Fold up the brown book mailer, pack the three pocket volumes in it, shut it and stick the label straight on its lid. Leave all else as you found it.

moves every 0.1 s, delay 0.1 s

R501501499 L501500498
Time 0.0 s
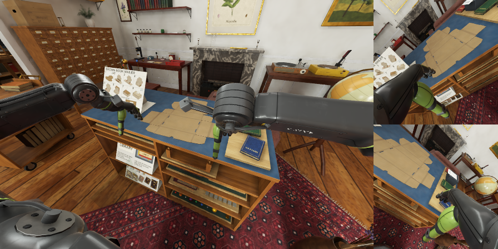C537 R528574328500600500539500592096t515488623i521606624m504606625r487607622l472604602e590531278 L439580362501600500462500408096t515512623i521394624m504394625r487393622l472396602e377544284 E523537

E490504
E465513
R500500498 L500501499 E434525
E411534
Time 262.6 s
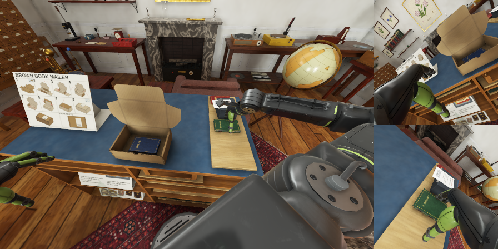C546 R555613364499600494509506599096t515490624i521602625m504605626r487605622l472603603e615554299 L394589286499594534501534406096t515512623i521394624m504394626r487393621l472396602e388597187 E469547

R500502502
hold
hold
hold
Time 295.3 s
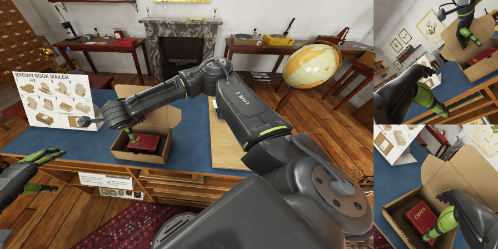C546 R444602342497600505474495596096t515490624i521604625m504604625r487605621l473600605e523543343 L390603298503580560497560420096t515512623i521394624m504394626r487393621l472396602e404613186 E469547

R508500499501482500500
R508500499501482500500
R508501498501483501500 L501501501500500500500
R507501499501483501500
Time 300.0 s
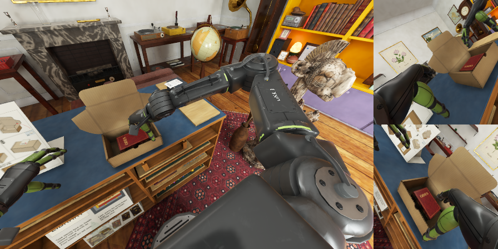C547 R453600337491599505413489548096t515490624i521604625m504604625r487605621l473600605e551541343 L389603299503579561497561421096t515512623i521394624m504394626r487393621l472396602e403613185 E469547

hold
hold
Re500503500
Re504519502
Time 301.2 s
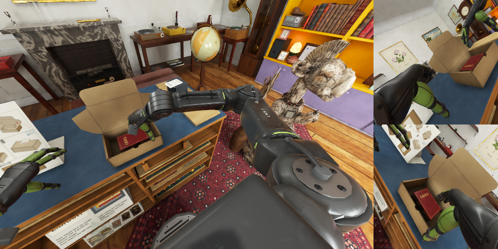C547 R453600337491599505413490548096t515490624i521604625m504604625r487605622l473600605e551572342 L389603299503579561497561421096t515512623i521394624m504394626r487393621l472396602e403613185 E469547

Re491536489
Re488535487
Re485534485
Re483534483
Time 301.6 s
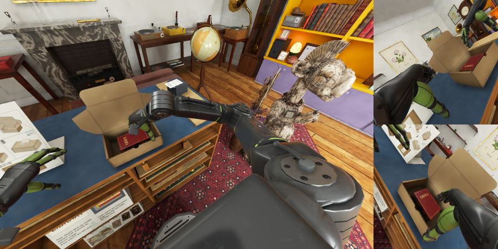C547 R453600337491599505413489548096t515490624i521604625m504604625r487605622l473600605e547588336 L389604299503579561496561421096t515512623i521394624m504394626r487393621l472396602e403613185 E469547

R500501500e480534481
Re479531480
R501501500e483521484
Re491508493
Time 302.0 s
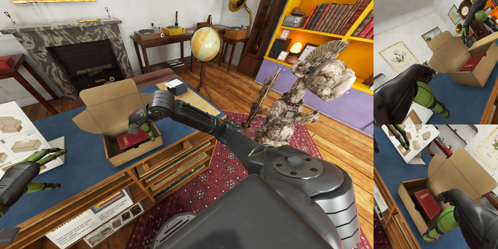C547 R453601337491599505413489548096t515490624i521604625m504604625r487605622l473600605e539601328 L389604299503579561497561421096t515512623i521394624m504394626r487393621l472396602e404613185 E469547

hold
hold
E507500
E529500
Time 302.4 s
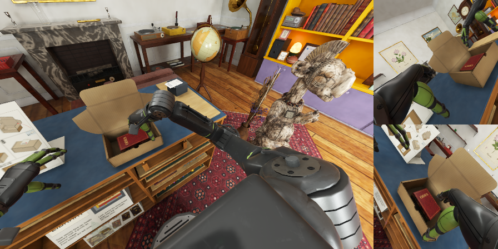C547 R453601338491599505413490549096t515490624i521604625m504604625r487605622l473600605e539602327 L389604299503579561496561421096t515512623i521394624m504394626r487393621l472396602e403613185 E469547

E561500
E589500
E602500
E594500
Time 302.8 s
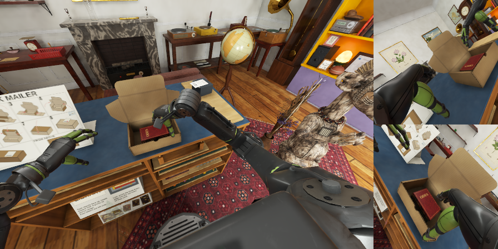C547 R487601347493599508432490573096t515490624i521604625m504604625r487605622l473600605e566602310 L415604330522579557472561426096t515512623i521394624m504394626r487393621l472396602e393613217 E487547

E567500
hold
hold
hold
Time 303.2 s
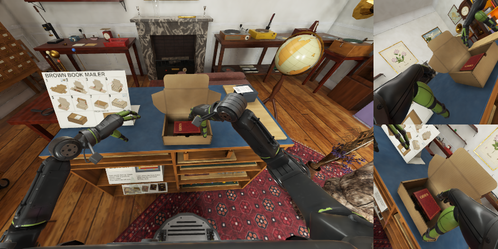C547 R514601346495599509451490586096t515490624i521604625m504604625r487605622l473600605e582602293 L439604346534579551456561434096t515512623i521394624m504394626r487393621l472396602e392613241 E500547

hold
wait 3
Lt509495502i500496498m500498500
Lt540470500i502484492m500488498r500495499l499499500
Lt558440485i503476486m500479495r498485494l497496497
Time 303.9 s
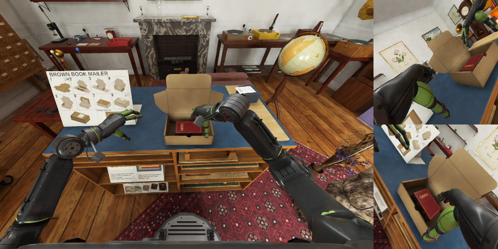C547 R514601346495599509451490587096t515490624i521604625m504604625r487605622l473600605e582602293 L439604346534579551456561434096t522509624i521392623m504393626r487393621l472396602e392613242 E500547

Lt546417464i505472480m500462482r497474487l493489491
Lt504415453i504478481m500469483r496472481l490483485
Lt483444466m500479484r497483488l491486487
Lt485476486i501494494m501491491r498492493l494490490
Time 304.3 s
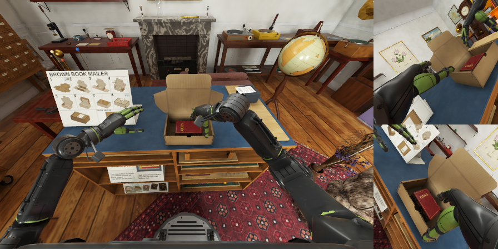C547 R514601346495599509451490587096t515490624i521604625m504604625r487605622l473600605e582602293 L439604346534579551456561434041t574413583i526360601m504353608r484363605l464384594e392613242 E500547

Lt490494499i501500500m501499499l498497496
Lt495504508i501509509m500528518r501515511l499500500
Lt488511514i502519516m500585516r504565518l504533517
Lt481517515i502523517m501605474r507598486l513572506
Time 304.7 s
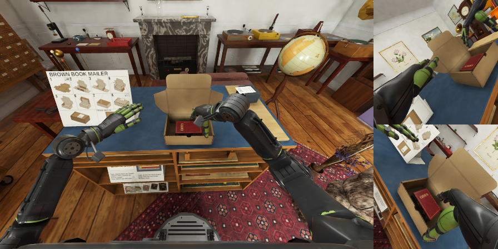C547 R514601346495599509451490587096t515490624i521604625m504604625r487605622l473600605e582602293 L439604346534579551456561434022t558403582i528363604m504367618r483370611l461381590e392613242 E500547

Lt477514509i501523514m501573443r506579445l516577470
Lt484510503m501526452l508547452
Lt493503498l506510463
Lt498503500i500503501m500500493r500500493l503499489
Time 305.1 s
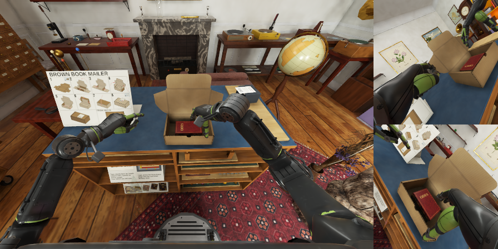C547 R514601346495599509451490587096t515490624i521604625m504604625r487605622l473600605e582602293 L439604346534579551456561434000t534419594i529389621m505460570r490463565l476464563e392613241 E500547

Lt500503501m500500495r500499495l501499495
Rt509505502i500504498m500501500
Rt538527500i501512495m500512498r500504499l499504498 Lm500500498r500500498l500500498
Rt557557486i504526485m500527493r498517494l496508496 Lr500500499
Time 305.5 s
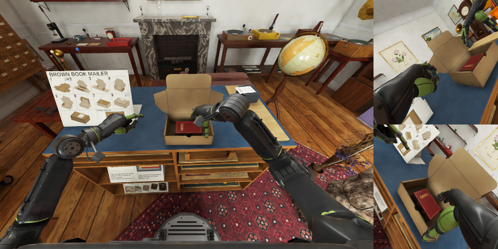C547 R514601346495599509451490587096t522493625i521604625m504605625r487605621l473600605e582602293 L439604346534579551456561434000t533422594i529391621m505460565r490462559l478463555e392613242 E500547

Rt547580465i505533478m500538485r497524489l492515490 Lt499500500
Rt507584453i505529475m500531483r496531480l490518485
Rt482559464i502516485r497519486l491516484
Rt483527483i501506493m500509492l495510488
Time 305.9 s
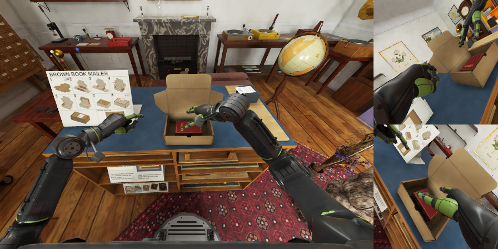C547 R514601346495599509451490587042t574585585i526639602m504646609r484637606l464617592e582602293 L439604346534579551456561434000t532422595i529391621m505460564r490462559l478463555e392613242 E500547

Rt488508497i501500500m500501499l498503495
Rt494497506i502494506m500471518r501486510l499500500
Rt490489513i502485513m501414514r504434517l503469517
Rt484482515i502475517m501396471r507402484l512428506
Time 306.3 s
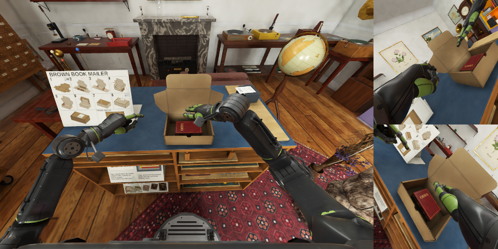C547 R514601346495599509451489587019t556599580i528636605m504631619r484630610l461620589e582602293 L439604346534579551456561434000t532422595i529391621m505460564r490462559l478463555e392613242 E500547

Rt481484510i501483511m501429442r506420450l516421471
Rt485490505i501490505m501476452r503467445l510453451
Rt492496500i500497501r501496469l506488465
Rt497497501i500499500m500500493l503500489
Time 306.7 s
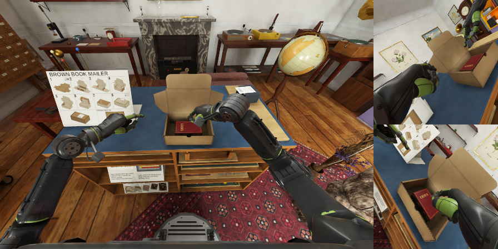C547 R514601346495599509451490587000t535581594i529610622m506540570r490537566l477536562e582602293 L439604346534579551456561434000t532422595i529391621m505460564r490462559l478463555e392613242 E500547

R501501499t499497501m500501495r500500496l501501495
R503507505501495501500t499499501 L505504512503496498500
R506516513501488501500t500499500i501503498 L511509531507491496500
R509522518501484501500t500499500i501503498 L514511543508490495500
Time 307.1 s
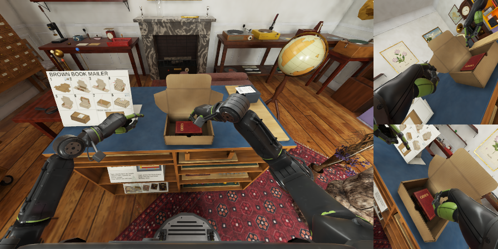C547 R515602348494599510447489584000t533579594i528606624m506541564r490538559l478537555e585602291 L441605351534577554460564435000t532422595i529391621m505460564r490462559l478463555e398617245 E500547

R510523520502483502500i501504497 L513511545508492496500e534518529
R508527517502485502500i500504497 L507509543506496498500
R506531513501489502500i500504497 L502507541503500499500
R503532507501493501500i500504497 L499506540501503500500
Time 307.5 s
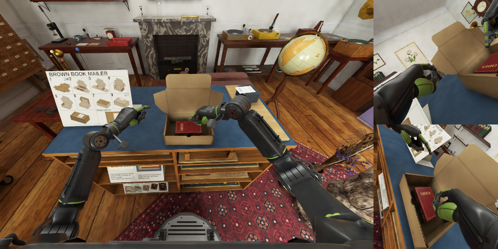C547 R518613355490599509429487569000t533578594i528606624m506541564r490538559l478537554e587603287 L445608369532570564468571438000t532422595i529391621m505460564r490462559l478463555e406619258 E500547

R501532502i501504497 L498506538501504500500
R501526499i501504497 L504504528501505500500
R502518497i501504497 L513501514500505500500
R503514496i500503498 L516500497500501500500
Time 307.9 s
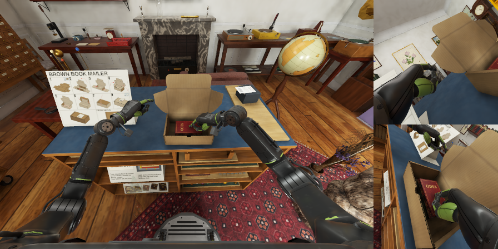C547 R518624357489599510426485566000t533578594i529607624m506541564r490538559l478537554e588606283 L447610383537570562464572440000t532422595i529391621m505460564r490462559l478463555e407615269 E500547

R503517496i500502498 L512501483500495500500
R502517497i500500498 L509501477500489500500
Ri500499498 L510501478500485500500
Ri500497499 L512501480500483501500
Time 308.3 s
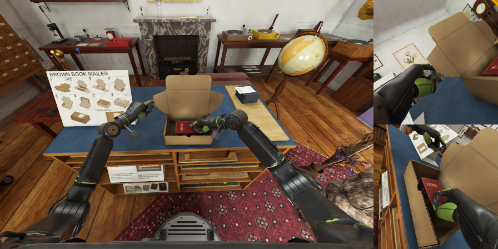C547 R519626357486598512427482565000t533578594i529616619m506541564r490538559l478537554e589608282 L451610378531569565471572437000t532422595i527391621m505460564r490462559l478463555e415622262 E500547

Ri500495500 L514501479500485501500i503499500
Ri499494502 L517500479500489501500e539514481
R501509498i499492503 L520500481i504499500e521507485
Ri499491504 L523501485499499501500i505500500e508503492
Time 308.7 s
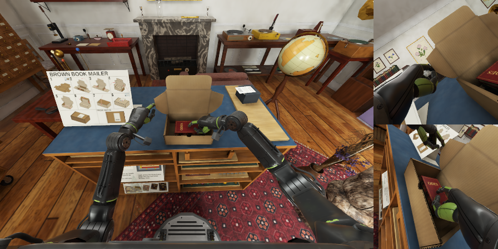C547 R519627357486598512427482565000t533578594i530618616m506541564r490538559l478537554e589608282 L456609369518569570484572433000t532422595i527390621m505460564r490462559l478463555e431629253 E500547

Ri499490505 L523502489498502501500e500501498
Ri499489505 L518501493496506502500e485496508
Ri499488506 L510499497493511503500e469489518
Ri498486506 L506499500491515504500e461484525
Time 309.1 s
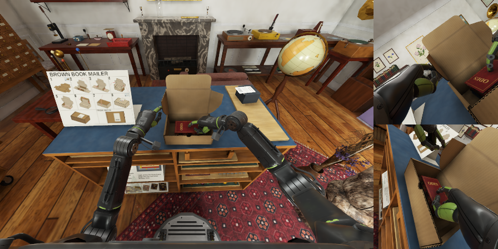C547 R519627357486598512427482565000t533578594i530617616m506541564r490538559l478537554e589608282 L464609365520572566479569431000t532422595i529389621m505460564r490462559l478463555e425628255 E500547

Ri498487506 L507500501491516504500
Ri498486506 L512501505493516503500i502501500
L518501512495516503500
Ri498487506 L519502518497514502500
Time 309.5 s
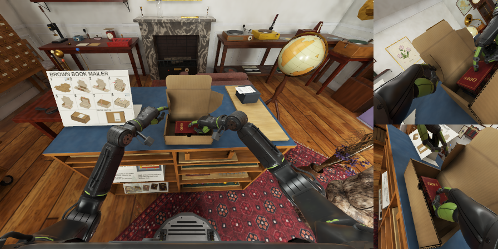C547 R519627357486598512427482565000t533578594i529615618m506541564r490538559l478537554e589608282 L469609366530580552460560431000t532422595i529391622m505460564r490462559l478463555e414620267 E500547

Ri498486506 L516503522498510501500
L512504522499506500500
Ri498483506 L509504521501503499500i500499499
Ri498482506 L505503515
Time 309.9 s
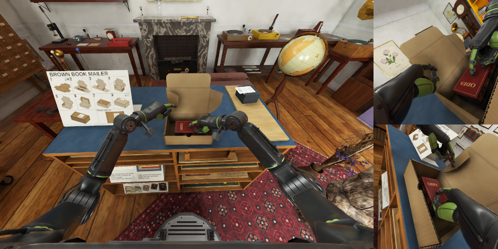C547 R519626357486598512427481565000t533578594i529615619m506541564r490538559l478537554e589608282 L475610374535582546450558435000t532422595i531392622m505460564r490462559l478463555e415616276 E500547

Ri498482506 Li499498499
Ri497481506 Li499499500
Ri497480507 L500500500500500500500i498499500
Ri497480507 Li498498500
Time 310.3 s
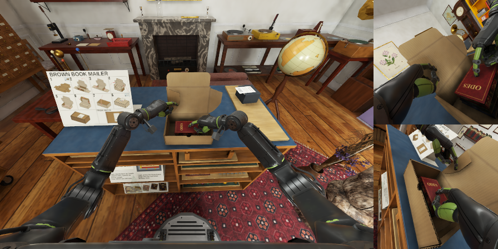C547 R519626357486598512427481565000t533578594i529614620m506541564r490538559l478537554e589608282 L476610377536581547450559436000t532422595i530392621m505460564r490462559l478463555e415615277 E500547

Ri497479507 L499501500
Ri498480506 L490499490499505502500i499497499
Ri498481506 L478494476497511503500i499497499
L465492476496513503500
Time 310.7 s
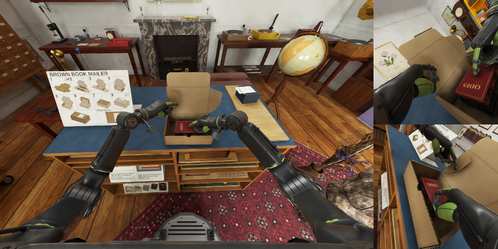C547 R518626357485598513427481565000t533578594i530613621m506541564r490538559l478537554e589608282 L473609374537582544446557438000t532422595i529390621m505460564r490462559l478463555e408613276 E500547

Ri497480506 L456494485496512503500
Ri497480505 L465495484495509505500
L483498473493504507500i500501500
R501503498 L502501459491500509500i500502501
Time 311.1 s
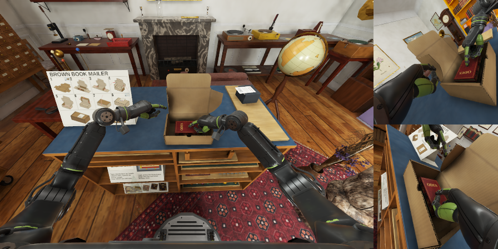C547 R519626357485598513427481565000t533578594i529611621m506541564r490538559l478537554e590608282 L458607365537587533434550443000t532422595i528388621m505460564r490462559l478463555e396605272 E500547

R500490498i497479505 L513503452490498511500e487494488
R500473494 L526506468490498511500e504498508
R501459488i499488501 L538508495491499510500e523501532
R508457488502502500500i501505499 L546508513492500509500
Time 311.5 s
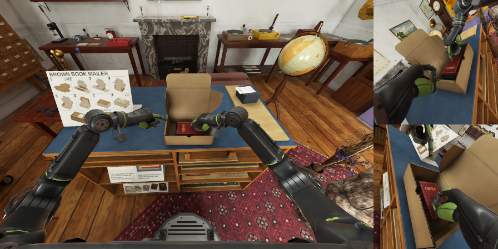C547 R518618355489599510426485566000t533578594i526591626m506541564r490538559l478537554e590604286 L465609350523595521430532436000t532422595i528390622m505460564r490462559l478463555e397605274 E500547

R518464491506504504500i502513498 L548508517492500508500
R527478497509507507500i502514497 L541514513494500507500
R532492502511508509500i501512497 L532522509496500505500
R534502506512509509500 L518527505497500503500
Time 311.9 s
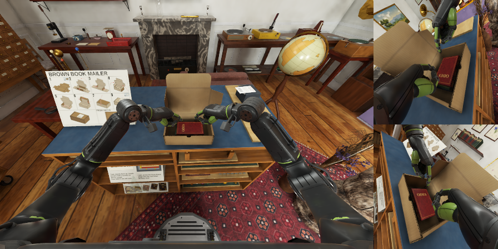C547 R526605353483596521433473569000t533578594i528604623m506541564r490538559l478537554e598604278 L482614355512599511427516434000t532422595i528390622m505460564r490462559l478463555e411605287 E500547

R534505508512509509500 L507529501
R533505509512509510500 L499526499
R533505509513510510500 L497519498
R534506509513510509500 L497514498
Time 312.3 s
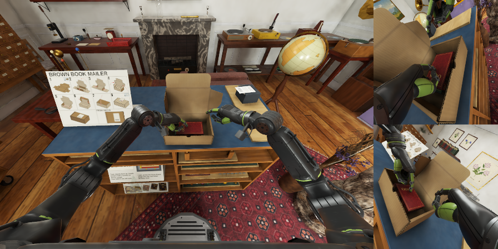C547 R540605358474588540447452570000t533578594i528609622m506541564r490538559l478537554e604607263 L486624356510599509427514434000t532422595i529389621m505460564r490462559l478463555e413608285 E500547

R534506509512509509500 L497516497i500501500
R533507513512509509500 L497515497
R532508518512508509500 Li500505502
R522508527509504507500 L499512499i500508503
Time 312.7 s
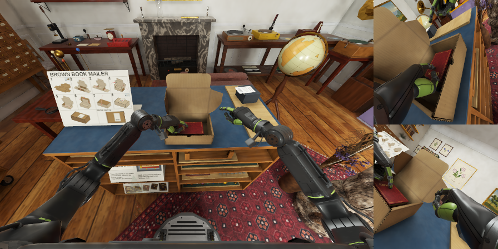C547 R554607364469574559464433565000t533578594i528609622m506541564r490538559l478537554e607609254 L485626357513598511427517434000t532422595i529383618m505460564r490462559l478463555e412609284 E500547

R511508536504500503500e503488525 Li500510504
R504508542501497501500e499486537 Li500511504
R500508542500496500500 Li500511505
R493505531500495500500 Li499512505
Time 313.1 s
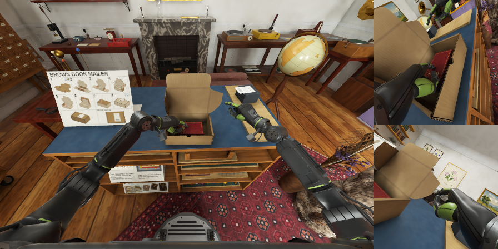C547 R559610379465569563467428561000t533578594i528609622m506541564r490538559l478537554e606604266 L485626357514598512427518434000t532422595i529385618m505460564r490462559l478463555e412609284 E500547

R484502515500494500500 Li499512505
R484501498500499499500 Li499511504
R489501485500504499500
R491500478501507500500e499512480 Li499512505
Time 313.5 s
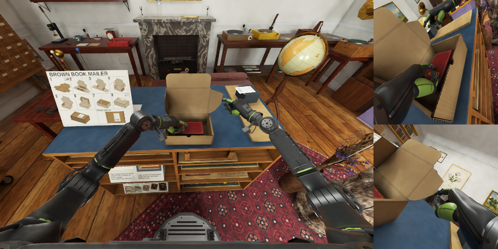C547 R554610383464570562464428560000t533578594i528609622m506541564r490538559l478537554e605604268 L485626356514598512427519434000t532422595i530386619m505460564r490462559l478463555e412609283 E500547

R491500480501510501500i501501499e476532477
R491500484500513500500e459541479 Li499512505
R489500483499514500500i503502499e450541480 Li499514505
R487499480500514500500i504502499e446536479 Li499515505
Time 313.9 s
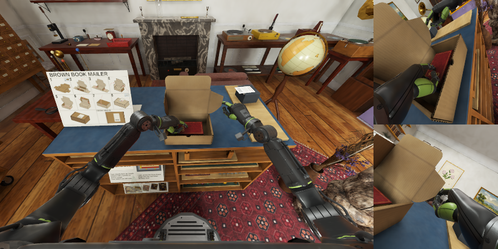C547 R551610376474569567475428564000t533578594i526608622m506541564r490538559l478537554e590619259 L485626357514598512427519434000t532422595i529386620m505460564r490462559l478463555e411609283 E500547

R483499479500510499500
R480499481500505499500i505502499 Li499516505
R478500485499501499500 Li499517505
R477500489498499499500i504502499
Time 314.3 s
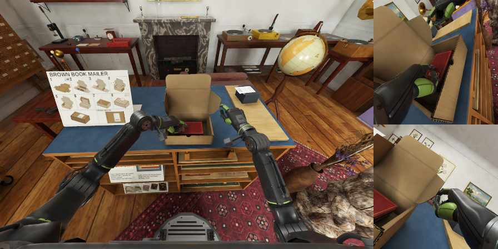C547 R545609368482569570483427567000t533578594i529609621m506541564r490538559l478537554e576627252 L485626357514598512427519434000t532422595i529387620m505460564r490462559l478463555e412609284 E500547

R482500494496493498500 Li499518505
R489500497493488496500
R494500500491485496500i501501500 Li499519506
R492500501491484496500i501500500
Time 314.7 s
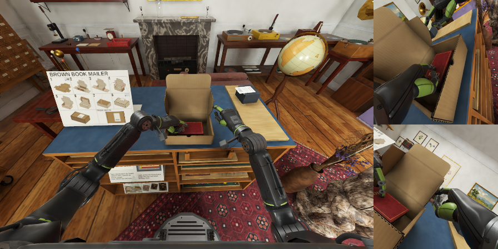C547 R539608365477574563474433569000t533578594i530611620m506541564r490538559l478537554e583623257 L485626357514598512427519434000t532422595i529388620m505460564r490462559l478463555e412609284 E500547

R487501506493484496500 Li499519506
R481502512495484497500i501498501 Li499519505
R480503518497487498500
R482503522499490499500
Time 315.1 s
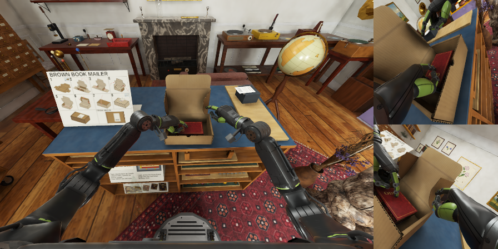C547 R533609368468581549455441567000t533578594i530610621m506541564r490538559l478537554e591615269 L485626357514598512428519434000t532422595i529389621m505460564r490462559l478463555e411609284 E500547

R486503522500494500500 Li498520505
R491503520501497501500
R495503513i500501499
R498501506 Li498520505
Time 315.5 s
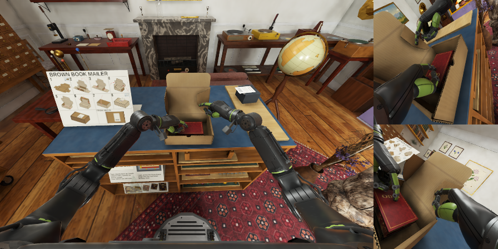C547 R528610377463581547450441563000t533578594i531609622m506541564r490538559l478537554e588612277 L485626357515598512427519434000t532422595i529389621m505460564r490462559l478463555e412609283 E500547

R499501501i499502499
Li498520505
R500501499500499499500i498502499 Li498521505
R510498489498495498500i498502499
